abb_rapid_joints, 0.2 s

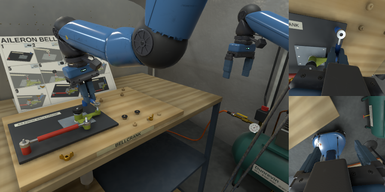R joints -3 -1 114 0 -113 4, 417 -195 132, 0 0 -100, 0 -100 0, 94. L joints 29 14 85 11 -100 -6, 479 393 76, 7 -17 -98, 36 -92 19, 11. Torso joints 815. Camera -108 415 308, 87 -33 -37, -35 -94 2
T_ROB_R: MoveAbsJ [-3.5,-1.0,113.8,0.0,-112.8,3.5], vmax, fine, tool0;
T_ROB_R: g_MoveTo 94.0;
T_ROB_L: MoveAbsJ [29.3,13.5,85.0,10.8,-99.7,-6.3], vmax, fine, tool0;
T_ROB_L: g_MoveTo 11.3;
Set_torso [815.3];

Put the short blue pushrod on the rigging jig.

T_ROB_L: MoveAbsJ [29.3,13.5,84.5,10.7,-99.2,-6.4], vmax, fine, tool0;
T_ROB_L: g_MoveTo 0.3;
